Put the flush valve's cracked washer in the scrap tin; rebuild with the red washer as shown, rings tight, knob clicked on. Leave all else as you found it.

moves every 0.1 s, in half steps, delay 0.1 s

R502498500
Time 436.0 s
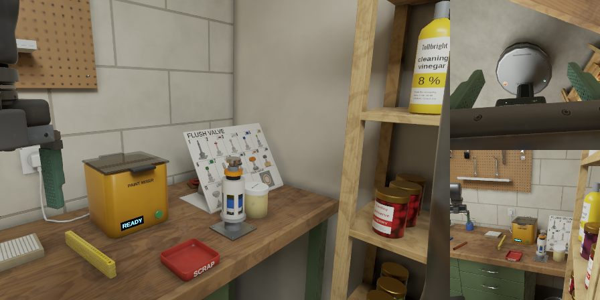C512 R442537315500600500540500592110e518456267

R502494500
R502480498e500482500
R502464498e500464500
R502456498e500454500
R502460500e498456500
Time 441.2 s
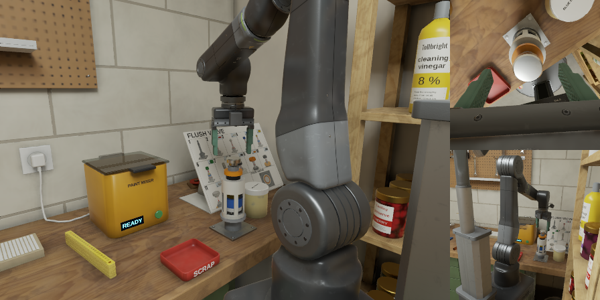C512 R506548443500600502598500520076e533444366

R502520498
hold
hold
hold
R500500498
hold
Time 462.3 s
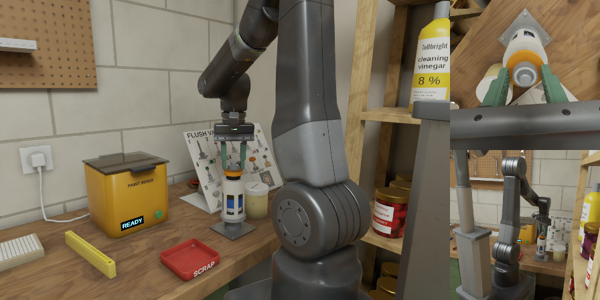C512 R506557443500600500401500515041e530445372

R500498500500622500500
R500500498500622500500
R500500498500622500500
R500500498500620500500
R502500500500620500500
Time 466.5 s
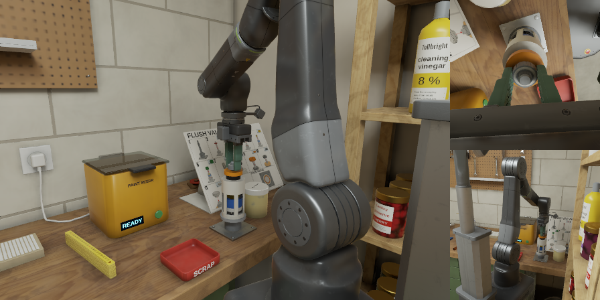C512 R506557443500600500562500422030e530445372

R500498500500380500500
R500498500500378502500
R500498500500378500500
R500500500500378500500
R500500500500378502500
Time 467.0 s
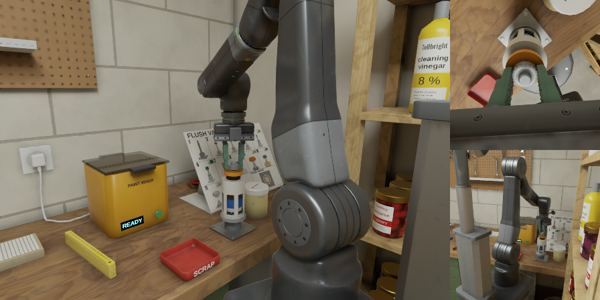C512 R506557443500600500598500522030e530445372

R500500500500378500500
R500500500500380500500
R500500500500380502500
R500500500500378500500
R500500500500378500500
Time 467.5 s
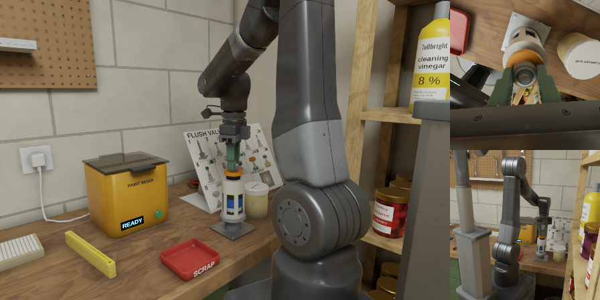C512 R506557443500600500512500599030e530445371

R500500500500378500500
R500500500500378500500
R500500500500378500500
R500500500500380500500
R500500500500380500500
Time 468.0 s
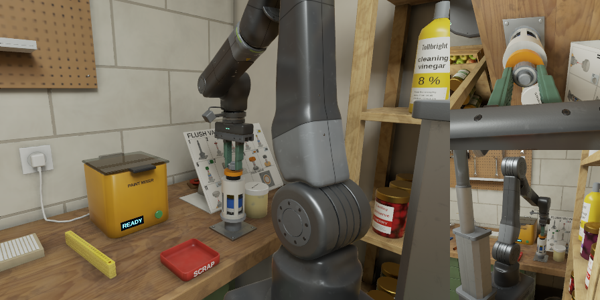C512 R506557443500600500422500563030e530445371

R500500500500378500500
R500500500500378500500
R500500500500406500500
R500500500500452500500
hold
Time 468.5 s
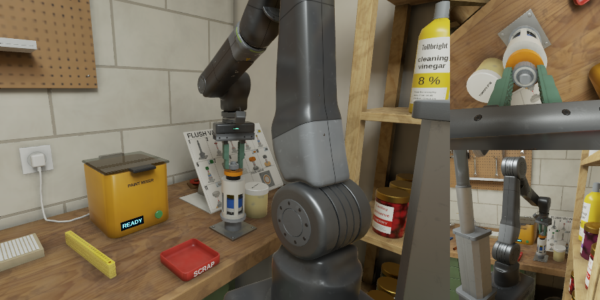C512 R506557443500600500405500470030e530445371

hold
hold
R500500500500500500511
hold
hold
hold
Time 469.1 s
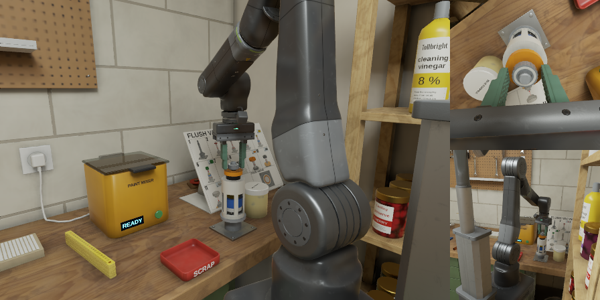C512 R506557443500600500405500469041e530445371

R502500498500526500500
R502498498500570500500
R500498498500600500500
R500498498500610500500
R500500498500612500500
